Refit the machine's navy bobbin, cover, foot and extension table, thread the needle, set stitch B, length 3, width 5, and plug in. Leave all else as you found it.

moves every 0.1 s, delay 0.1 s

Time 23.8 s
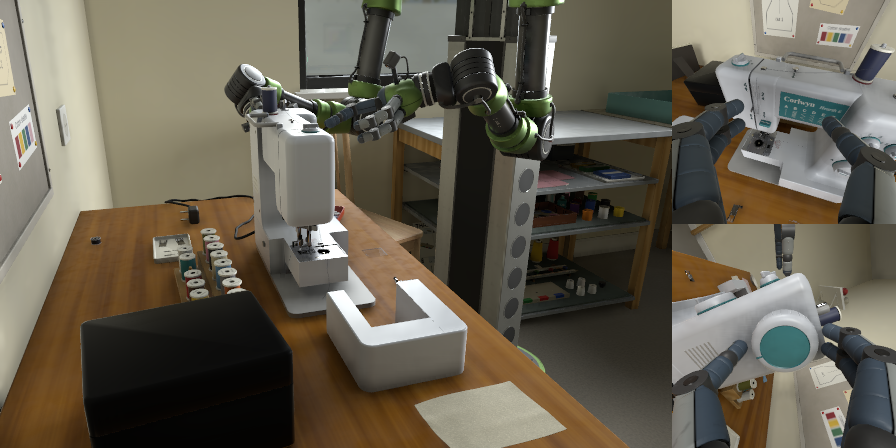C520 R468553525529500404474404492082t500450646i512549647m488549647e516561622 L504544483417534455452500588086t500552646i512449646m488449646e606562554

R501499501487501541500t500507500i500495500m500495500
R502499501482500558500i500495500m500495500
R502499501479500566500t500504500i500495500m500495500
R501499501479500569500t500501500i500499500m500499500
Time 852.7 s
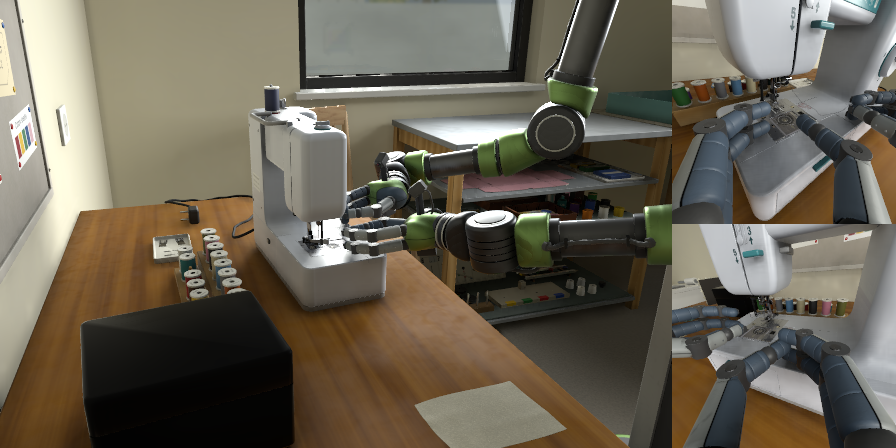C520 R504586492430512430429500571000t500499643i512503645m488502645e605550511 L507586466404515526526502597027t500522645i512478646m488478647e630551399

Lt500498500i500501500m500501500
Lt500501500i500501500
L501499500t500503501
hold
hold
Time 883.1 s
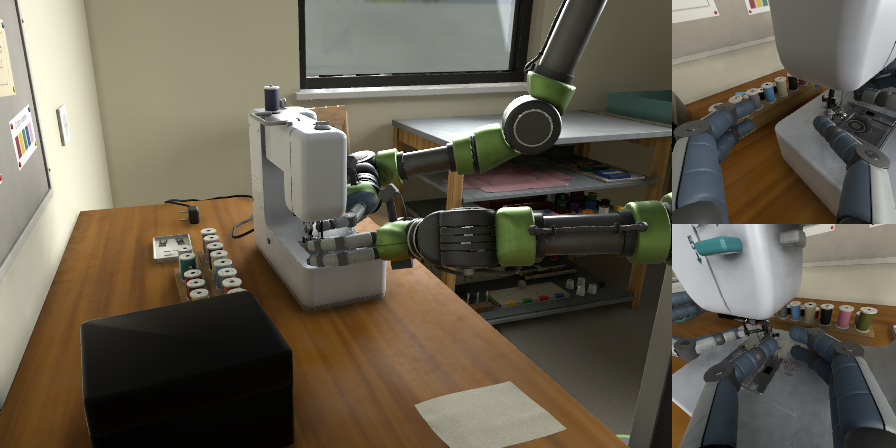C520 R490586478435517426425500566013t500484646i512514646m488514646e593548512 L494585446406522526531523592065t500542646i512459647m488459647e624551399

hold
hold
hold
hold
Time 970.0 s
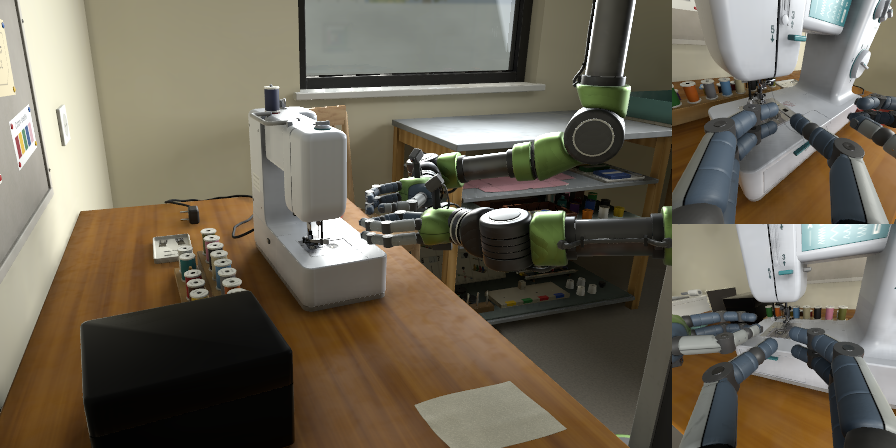C520 R519582491425504433433500575013t500484645i512514646m488515647e620551504 L513584467407513534534500594013t500515646i512485647m488486647e634551397

hold
L500499499
hold
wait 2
R497499504 L497500501500498500500t500502500i500498500m500498500
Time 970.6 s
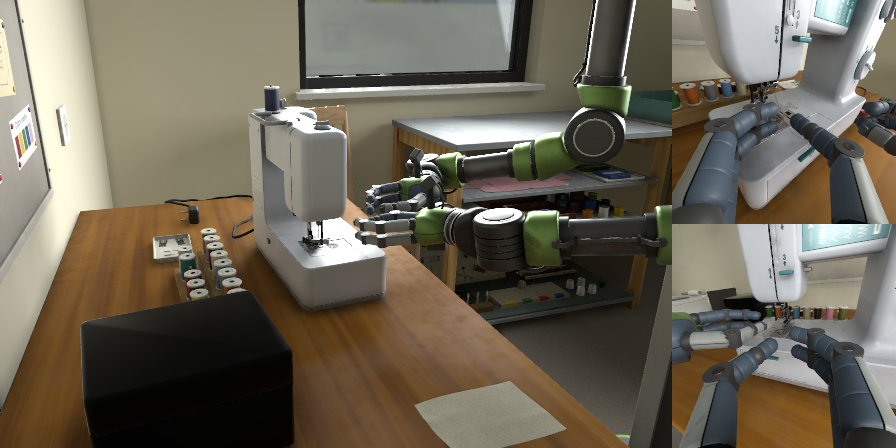C520 R519582491425504433433500575013t500484645i512514646m488515647e621551504 L511584467407513534534500594013t500515646i512485647m488486647e633551398

R492499509501499499500 L494502502500497500500t500504500i500496500m500496500
R489499512501498499500 L490503503500496500500
R487499514502498498500 L489504504500495499500t500503500i500497500m500497500
R487499514502498498500 L489504503500495499500t500503500i500497500m500497500
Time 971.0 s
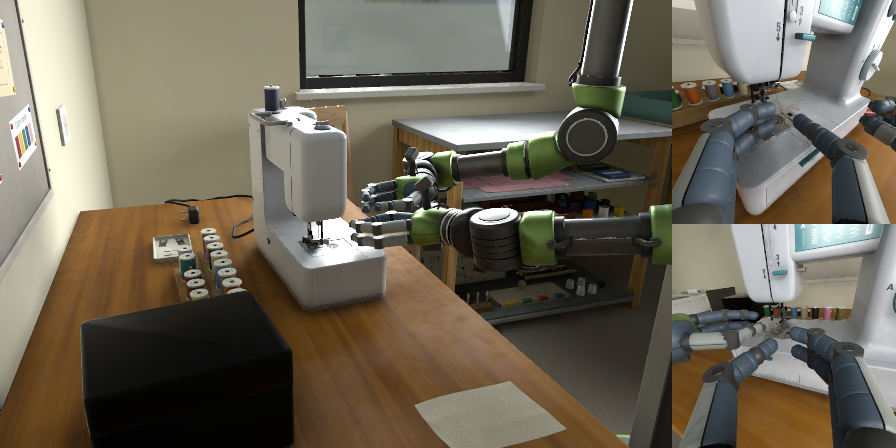C520 R516582494426505433433500574013t500484645i512514646m488515647e618551506 L509584467406513531531500595020t500519646i512482647m488482647e631551398

R488499513 L489504504500495499500
R491499509501498499500 L488503504
R496499505 L486503506
L485502506
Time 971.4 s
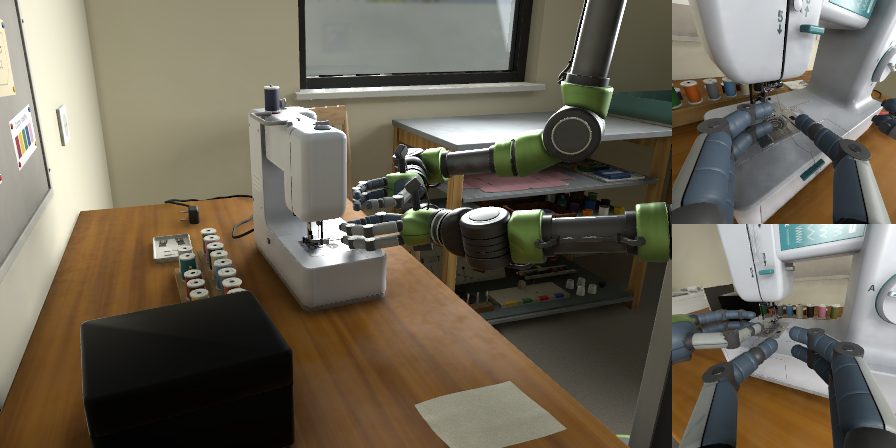C520 R513582498428507431431500572013t500484645i512514646m488515647e613551508 L505586469405514526527500596024t500521646i512480647m488480647e628551400

L485501507t500499500i500501500m500501500
L486500507t500496499i500503499m500504499
L487499507t500496500i500504500m500504500
L490499506t500498499i500502499m500502499
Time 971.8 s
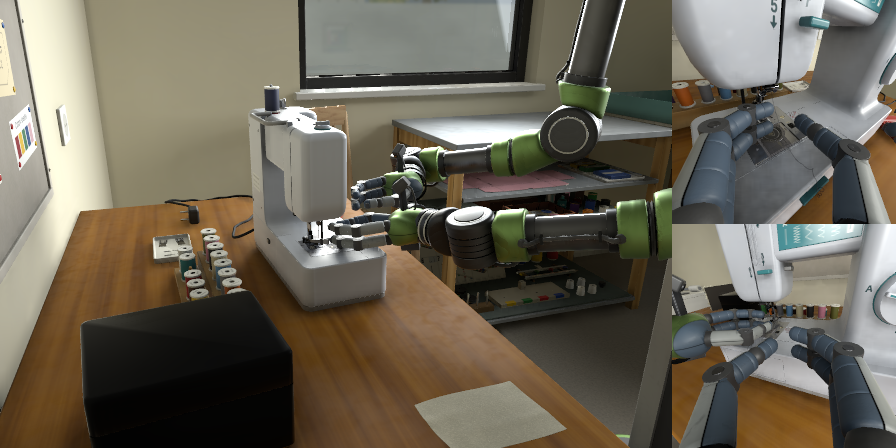C520 R512582498428507431431500572013t500484645i512514646m488515647e612551509 L500586471405514526526500596021t500519645i512481646m488482647e623550403

L492499505t500496499i500504499m500504499
L496500505t500496500i500505500m500505500
L498500504i500503501m500504501
L500499503t500497501i500503501m500504501
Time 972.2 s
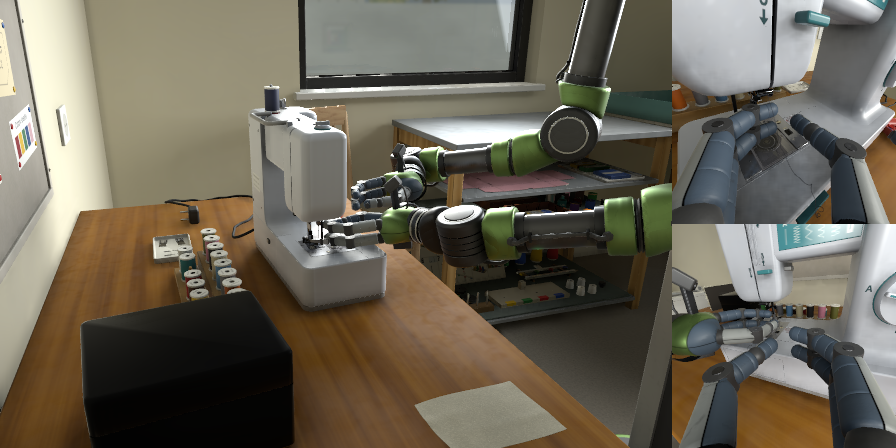C520 R512582498428507431431500572013t500484645i512514646m488515647e612551509 L497586473405515526526500596012t500515645i512486646m488486646e619550405

L502498501t500496500i500505500m500505500
L503498500t500496500i500505500m500506500
L504498500t500495500i500505500m500506500
L507497501t500496500i500505500m500505500
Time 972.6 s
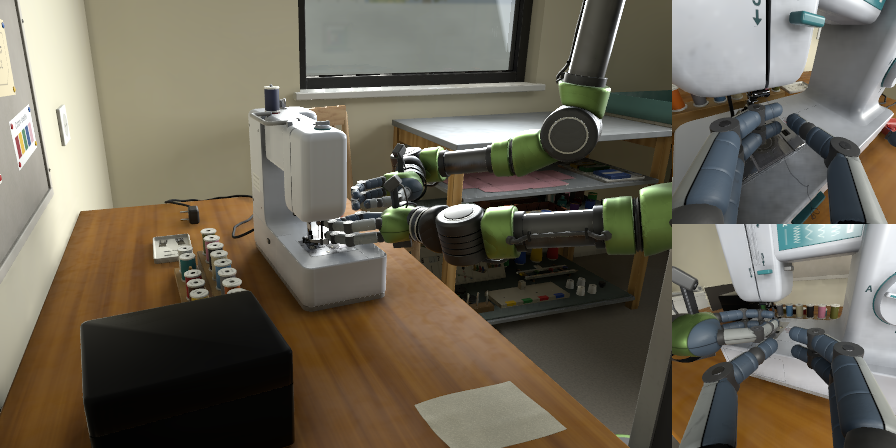C520 R512582498428507431431500572013t500484645i512514646m488515647e612551509 L498586474405515526526500596003t500511645i512490647m488492647e619550405

L509495501t500496501i500505500
L512494502500501501500t500498499i500502499m500502499
L513493502500502501500t500495498i500504498m500505498
L512492501t500492496i500506497m500507497
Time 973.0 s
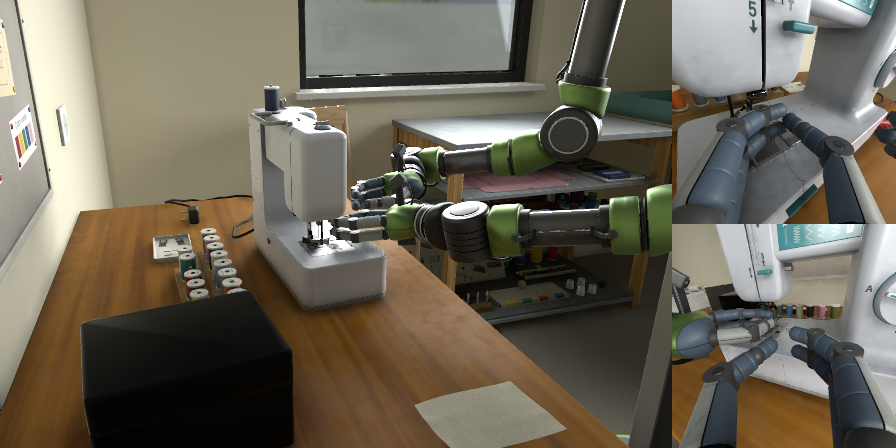C520 R512582498428507431431500572013t500484645i512514646m488515647e612551509 L500585474405514526527500596000t500507645i512495646m488496647e621550404

R501499499i500501500 L510491499501503501500i500506497
R502500495500501499500 L508490498501503501500t500499500i500501500m500502500
R502501491499502498500t500499500i500502500m500501499 L507490497500503501500t500499500
R503501488499502497500 L507489497500503501500m500502499
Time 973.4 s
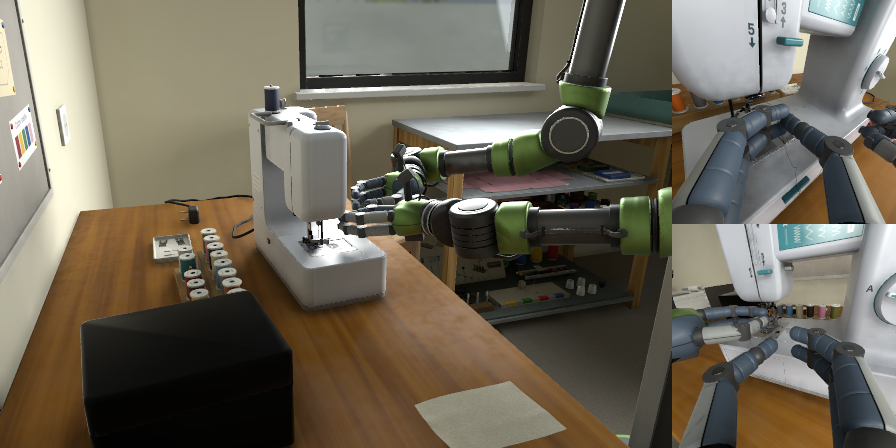C520 R512582498428507431431500572013t500484645i512515646m488515647e612551509 L503583474405513529530500596000t500505645i512496646m488497647e624551403

R504501486499502497500t500498501m500502500 L507489496500503501500
R504501486499502497500 L506489496501503501500
R505501486499502497500t500498500i500501500 L505489495501503501500
R505501486499502497500m500501500 L504488495500503501500
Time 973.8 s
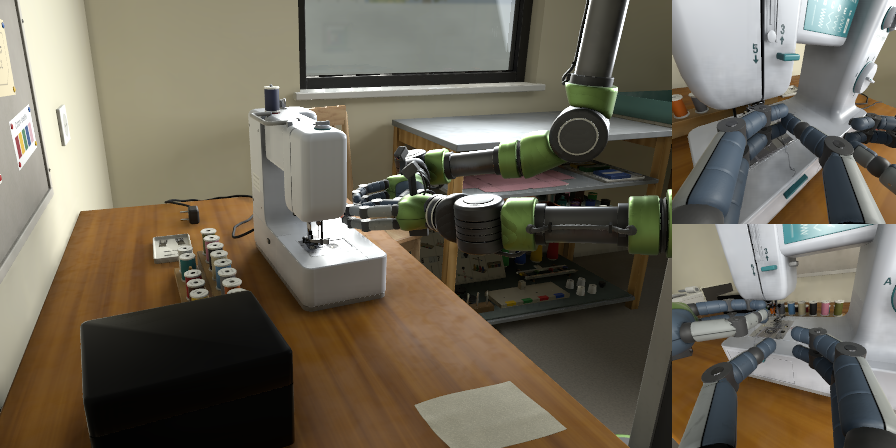C520 R513583493427509433433504574017t500482646i512516646m488516647e615551507 L505579473406512532533500595000t500506645i512496646m488497646e626551401

R504501486499502497500 L503487495500503501500
R503501484498502497500 L503487495
R503501482498502496500i500501500m500501500 L503487495500502501500
R502500480497502496500 L503487495501502501500
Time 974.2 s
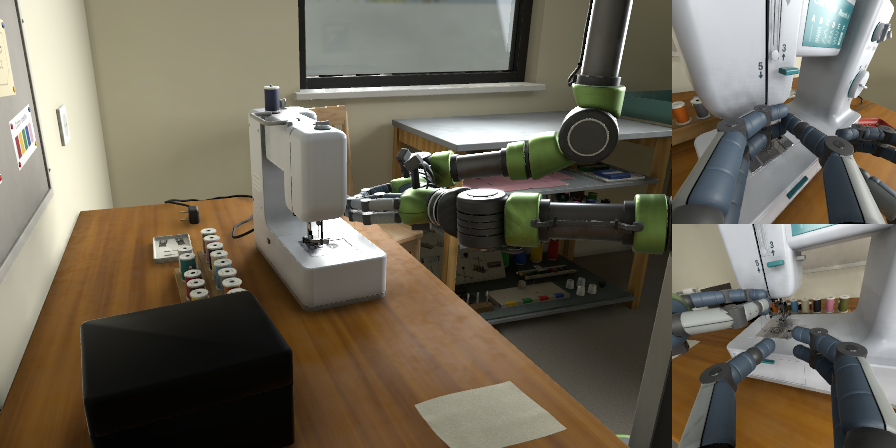C520 R514584489425511434435507575018t500481645i512517646m488517647e618551505 L506576472407512535535500594000t500506645i512496646m488497646e628551400

R502499480497503496500t500499500i500501500m500501500 L503488495501502501500
R502499480497503496500 L502491496
R502499480497503496500i500501500m500501500
R502499480498503496500
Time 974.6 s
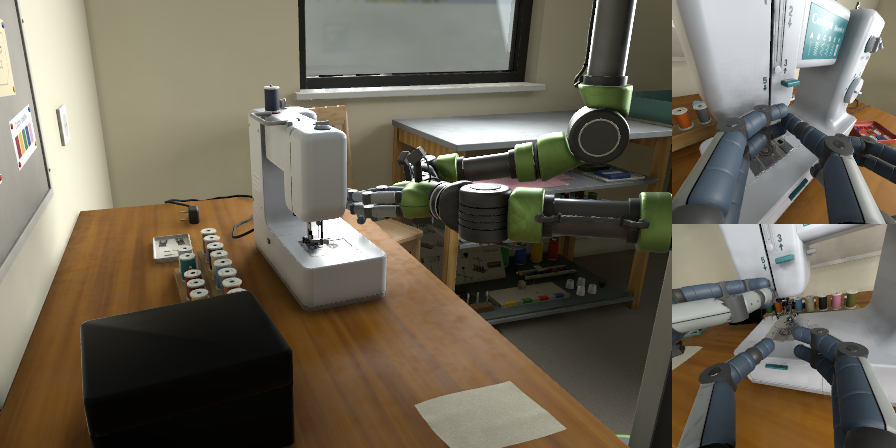C520 R514584483424512436437512577020t500481645i512518646m488518647e622551504 L506572471408511537537500593000t500506645i512496646m488497646e629551399

R501499480498503496500
R501499485
hold
hold
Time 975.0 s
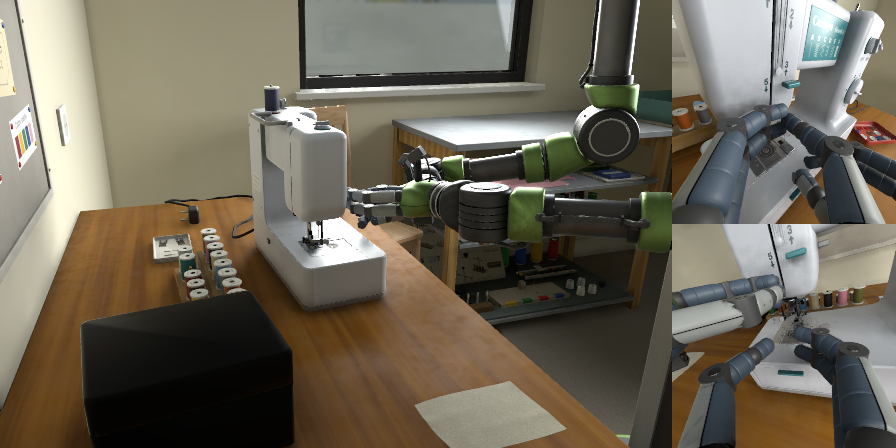C520 R514584477423514438440516578021t500481645i512518646m488519647e625551504 L506572470408511537537499593000t500506645i512496646m488497646e629551399

hold
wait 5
R499498497499500500500t500502500i500499500m500498500
R498496494498500500500t500506498i500495498m500495498
R497495491497499500500t500502499i500498499m500498499
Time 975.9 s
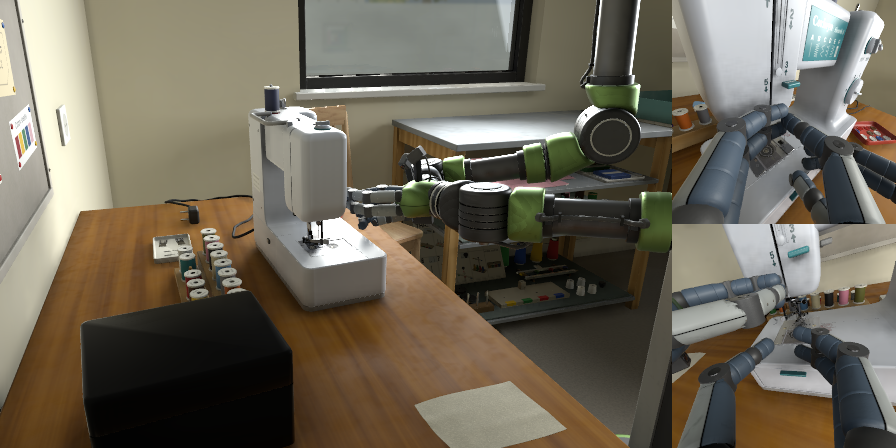C520 R514584477423514438440517578020t500481645i512518646m488518647e625551504 L506572470408511537537500593000t500506645i512496646m488497646e629551399

R496495490497499500500t500507497i500494498m500494498
R496495490497499500500t500499501i500501501m500501501
R496495491497499500500t500505498i500496499m500496499
Rt500512495i500491497m500491497
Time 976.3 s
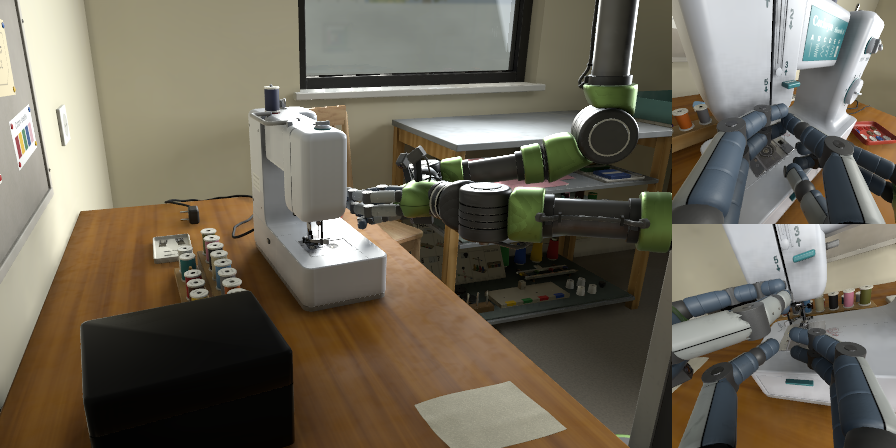C520 R513582474423512437440519577010t500486643i512514645m488514645e624551504 L506572470408511537537499593000t500506645i512496646m488497646e629551399

R499497496t500499501i500500501m500500501
Rt500503500i500497500m500496500
Rt500492504i500505502m500505502
Ri500504502
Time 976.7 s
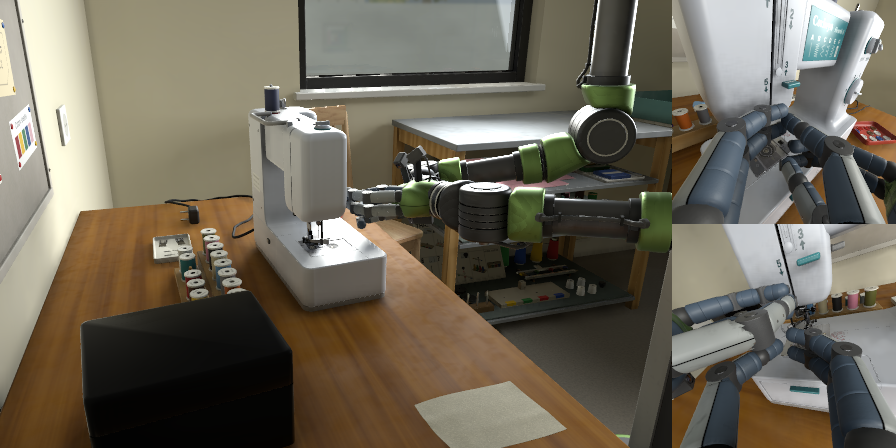C520 R512581472424511436439521577004t500490643i512511645m488511645e624551505 L506572470408511537537500593000t500506645i512496646m488497646e629551399

hold
hold
R500499499
R499499498i500499499
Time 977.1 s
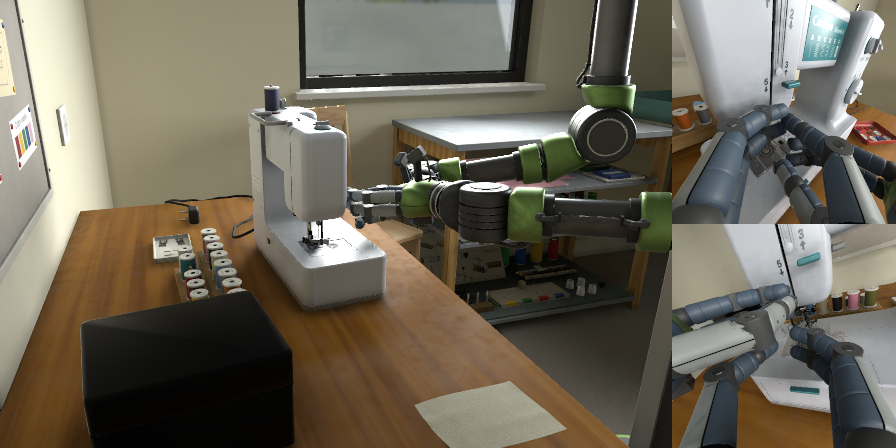C520 R512581472424511436439521577012t500485645i512515647m488514646e624551505 L506572470408511537537500593000t500506645i512496646m488497646e629551399

R498500497i500499500
R497500497
R497500497
R498500497
